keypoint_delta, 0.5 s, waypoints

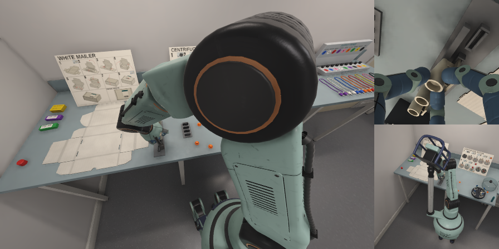R -138 531 334, 14 92 36, -98 17 -8, 18, tips 0 -17 146, 14 7 145, -15 10 146. Base. Head -17 53. Camera 1477, 0 80 60, 100 0 0

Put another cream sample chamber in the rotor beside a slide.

R507469502489503497519498501t500508497i492496497m510491494
